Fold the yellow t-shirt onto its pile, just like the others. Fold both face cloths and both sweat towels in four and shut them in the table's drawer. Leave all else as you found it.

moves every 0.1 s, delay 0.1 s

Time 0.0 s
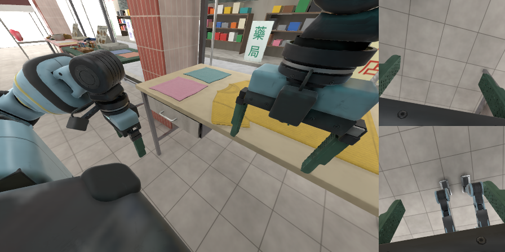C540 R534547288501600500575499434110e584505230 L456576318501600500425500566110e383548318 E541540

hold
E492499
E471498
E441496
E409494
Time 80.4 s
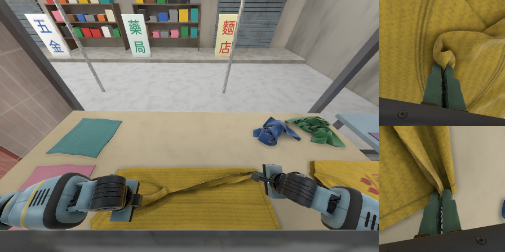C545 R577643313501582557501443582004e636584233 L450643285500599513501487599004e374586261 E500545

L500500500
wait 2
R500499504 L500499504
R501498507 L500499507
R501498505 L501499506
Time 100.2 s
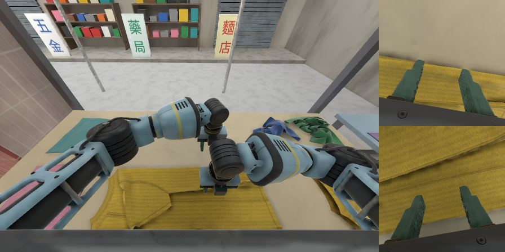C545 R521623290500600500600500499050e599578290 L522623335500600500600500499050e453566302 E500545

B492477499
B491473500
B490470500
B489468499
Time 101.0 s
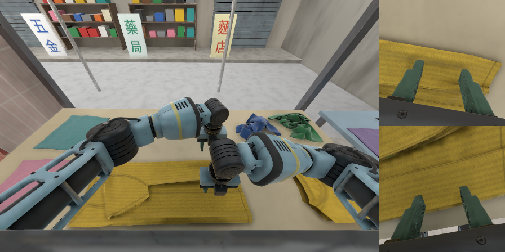C545 R521623290500600500600500499050e598578290 L522623335500600500600500499050e452566302 E500545

B488466499
B489468499
B490471500
B491474500
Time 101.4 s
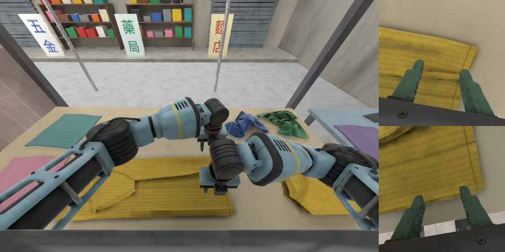C545 R521623290500600500600500499050e599578289 L522623335500600500600500499050e453566301 E500545

B492478500
B494483499
B496489499
B498494500
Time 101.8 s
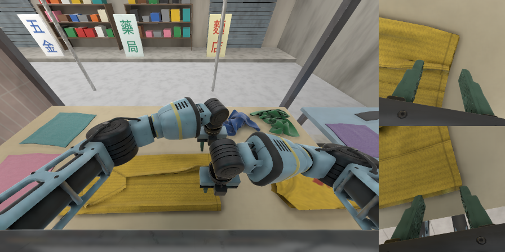C545 R521623290500600500600500499050e598578290 L522623335500600500600500499050e452566302 E500545

hold
hold
hold
hold
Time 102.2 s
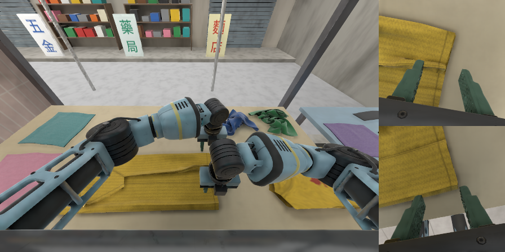C545 R521623290500600500600500499050e598578290 L522623335500600500600500499050e452566302 E500545

hold
R500507500500500500503 L499507500500500500503
R499515499 L498515500
R499524498 L496524500
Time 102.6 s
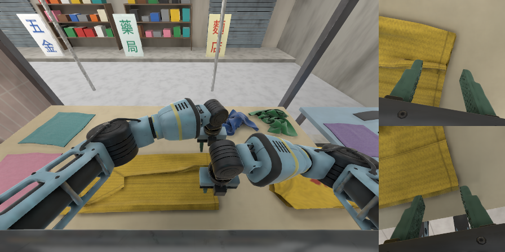C545 R521626290500600500600500499053e598579289 L521626335500600500600500499053e452568301 E500545

R499530498 L495529500
R499533499500499500500 L495533500500499500500
R499532498 L495532500
R499525498 L496526500
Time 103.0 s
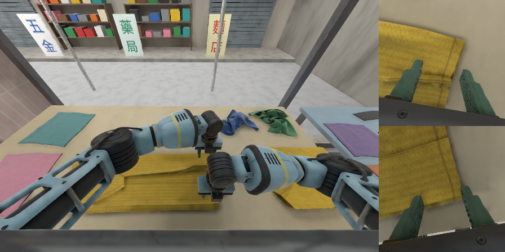C545 R520639289500600500600500500053e598586286 L519639335500600500600500500053e452574299 E500545

R500518499 L497518499
R500509500 L499509499
hold
R500500500500500500497
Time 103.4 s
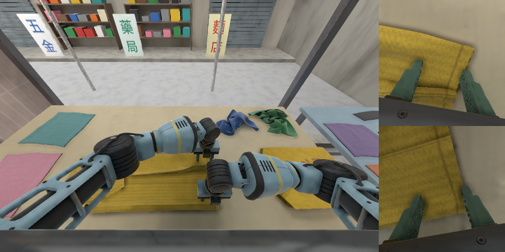C545 R520644289500600500600500500053e598588284 L518644335500600500600500499053e452577298 E500545

R500501500500500500509 L500500501500500500497
hold
R500500500
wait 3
R500502500 L500502500500500500503
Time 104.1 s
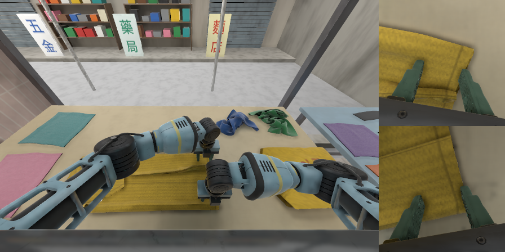C545 R520644289500600500600500500052e598588284 L518644335500600500600500499050e452577298 E500545

R500503500 L500503500
R500503500 L500504499
R500503500 L500503499500500500497
R500503500 L500503500
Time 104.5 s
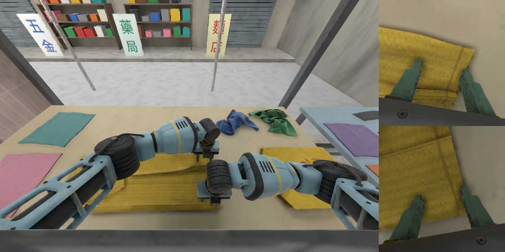C545 R520646289500600500600500500052e598589284 L518645335500600500600500499052e452578298 E500545

R500503500 L500503500
R500503500 L500504500
R500503500
hold
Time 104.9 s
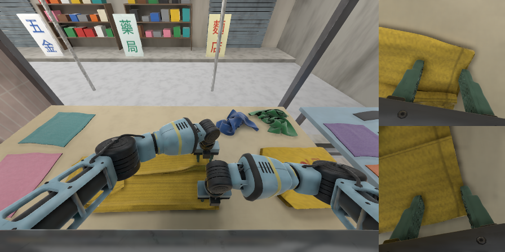C545 R520646289500600500600500500052e598589284 L518646335500600500600500499050e452578298 E500545

L500503500500500500503
hold
hold
L499502500499500500497
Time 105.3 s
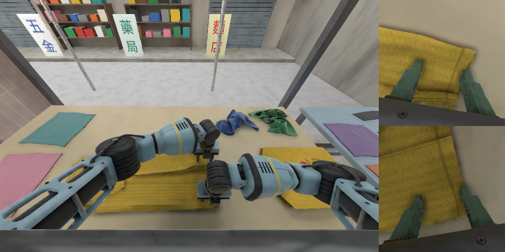C545 R520646289500600500600500500052e598589284 L519646335500600501600500499053e452578298 E500545

hold
hold
hold
hold
R500502500500500500490 L500503500500500500490
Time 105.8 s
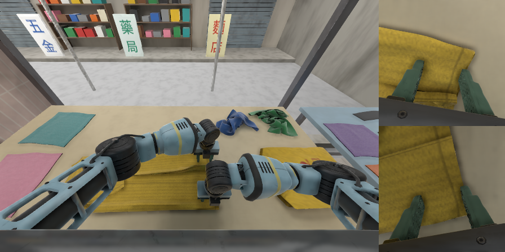C545 R520646289500600500600500500052e598589284 L519646335500600500600500499050e452578298 E500545

R500502500500500500490 L500503500500500500490
R500503500500500500490 L499503500500500500490
R501503500500500500490 L499503500500500500490
R501502500500500500490 L499503500500500500497
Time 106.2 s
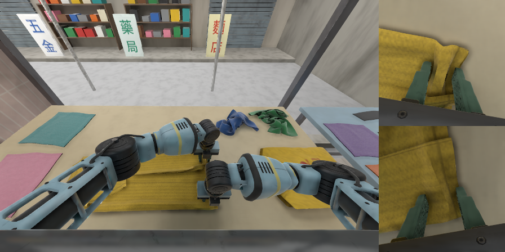C545 R520646289500600500600500500032e598589284 L519646335500600500600500499031e452578298 E500545

hold
R500503500500500500497
hold
hold
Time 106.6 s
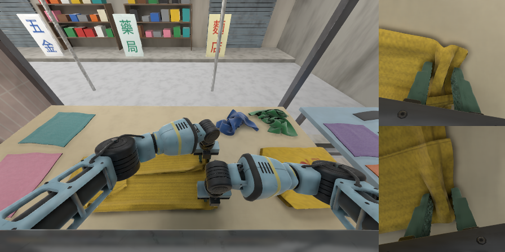C545 R520646289500600500600500500027e597589284 L519646335501600501600499499028e452578298 E500545

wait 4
R500502500500500501490 L500503500499500501490
R500503500500500501490 L500503500499500501490
R501503500500500500490 L499503500500500500491
R501503500499500500491 L499503500500500500491
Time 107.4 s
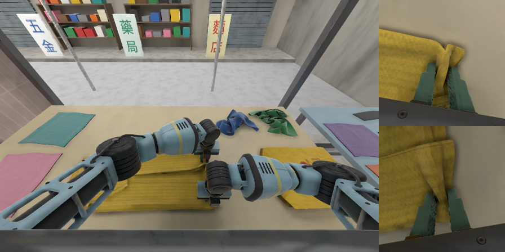C545 R520646289500600501600500500014e598589284 L519646335500600500600500499012e453578298 E500545

R500503500499500500493 L499503500500500500495
R501502500500500500495 L500503500500500500495
hold
R501503500 L500504500
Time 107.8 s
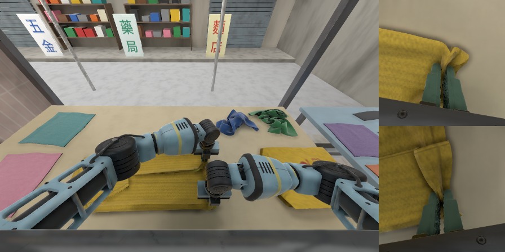C545 R520646289500600500600500500007e598589284 L519646335500600501600500499006e452578298 E500545

hold
L500503500499500500490
hold
hold
hold
